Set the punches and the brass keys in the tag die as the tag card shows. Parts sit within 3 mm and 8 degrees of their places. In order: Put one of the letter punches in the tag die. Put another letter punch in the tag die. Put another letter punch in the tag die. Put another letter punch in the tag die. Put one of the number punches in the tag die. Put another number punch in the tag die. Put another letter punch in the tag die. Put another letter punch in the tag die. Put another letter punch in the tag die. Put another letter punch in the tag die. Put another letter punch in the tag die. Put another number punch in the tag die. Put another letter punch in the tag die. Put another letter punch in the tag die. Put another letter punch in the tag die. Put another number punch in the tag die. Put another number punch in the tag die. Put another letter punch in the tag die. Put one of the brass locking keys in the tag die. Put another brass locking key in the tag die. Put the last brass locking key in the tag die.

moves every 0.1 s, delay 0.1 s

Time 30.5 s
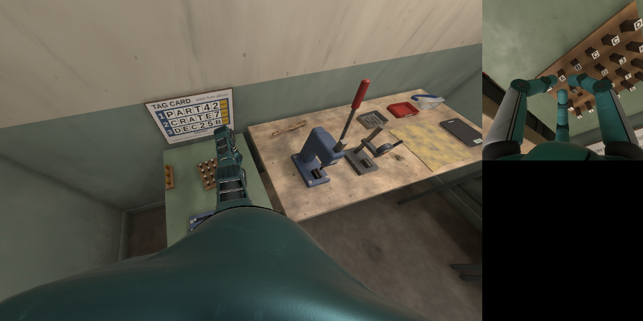C558 R496693358491600499424494565020t500481652i516509652m484509652e499618308

R500511501
R500510500500500500500
R500508500t500502500i499499500m502499500
R500505500t500504500i497498500m504498500
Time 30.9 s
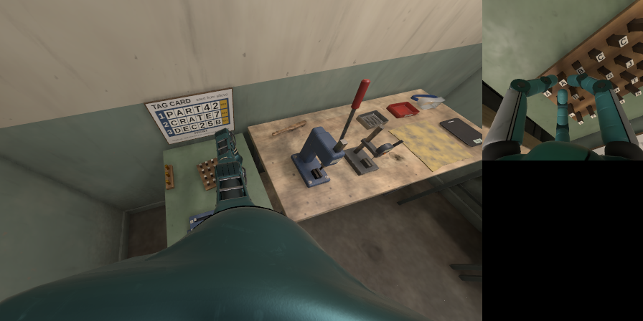C558 R496698358490600499424493564020t500481652i516509652m484509652e499615310

R500503500
R500502500t500504500i497498500m504498500
Rt500504500i496498500m504498500
Rt500501500i499499499m501499499
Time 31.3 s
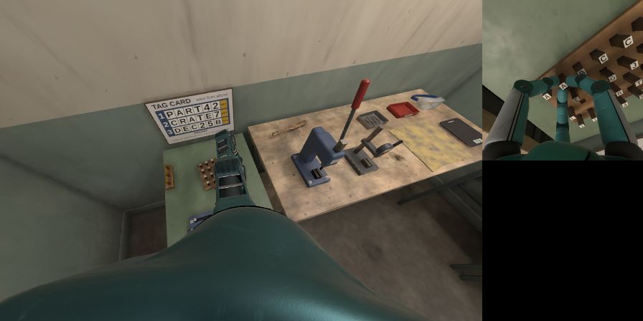C558 R496699358490600499424493564013t500485652i513508652m488507653e499614311

Rt500503498i495497497m505497497
R500499500t500506496i491495494m510495494
R500496500i491495495
R500490500t500505498i493496497m508495496
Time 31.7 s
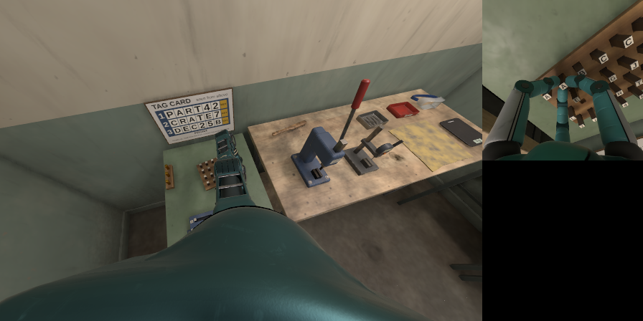C558 R496699358490600499424493564010t500486652i512507651m489507652e499615310

R500482500498499500500m507496496
R499476501496498500500t500504498i494497497
R494472506494491503500
R487473510495483507500
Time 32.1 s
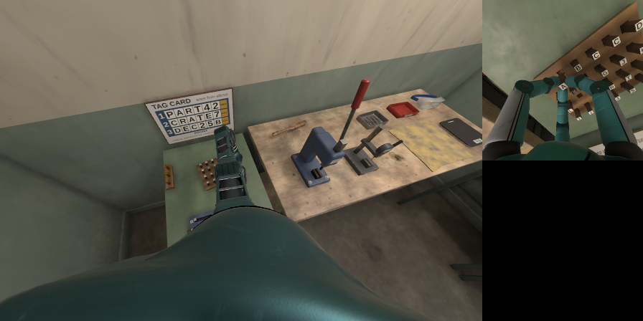C558 R496692359490599496423495563011t500486652i512507652m489507652e499615310

R478482513502475513500m506496497
R472492513510469517500
R471495504513465517500i495497498
R472494495514463515500
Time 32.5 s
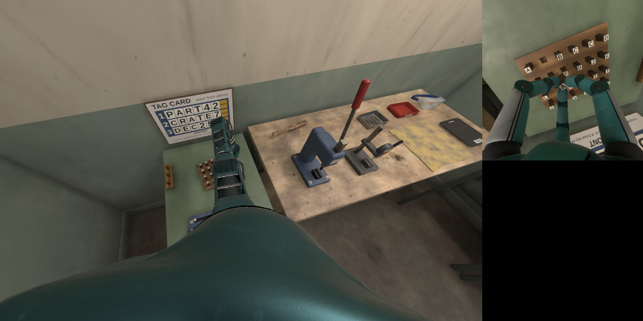C558 R485684364473596493407475526011t500486651i512507652m488507652e497619306

R474494485514462512500
R476494478513461509500
R479494471513460505500
R482495466512460503500
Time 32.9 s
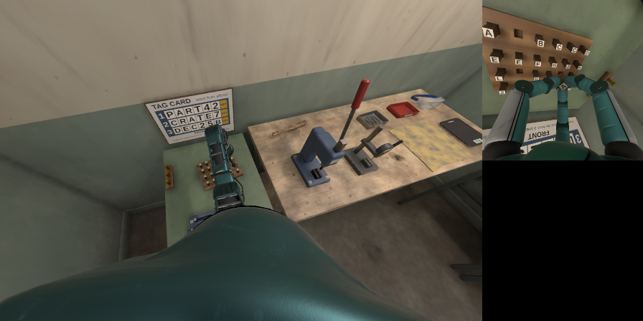C558 R475681358462592493412461472011t500486651i512507652m488507652e497630294

R484497460511460500500
R485498456511460498500
R487499453511460496500
R488501451510460495500
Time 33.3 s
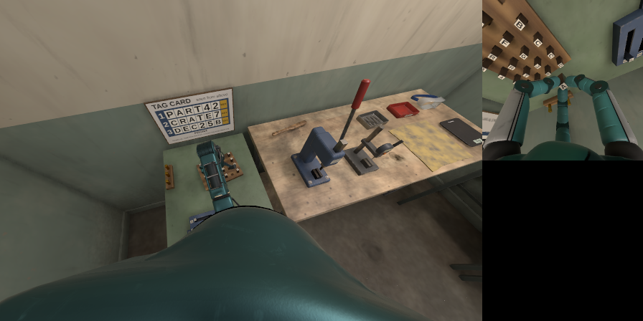C558 R467680341468594487446471421011t500486651i512507652m488507652e499640275

R489502450509461495500
R489502451508462494500
R490503454508465494500
R491504458506468494500
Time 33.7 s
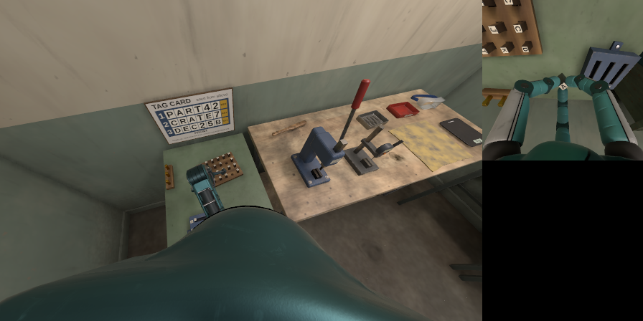C558 R462680317487598488506489401011t500486651i512507652m488507652e505646253

R492504464505472495500
R492504468504475496500
R492506473504478497500
R493507478503481497500
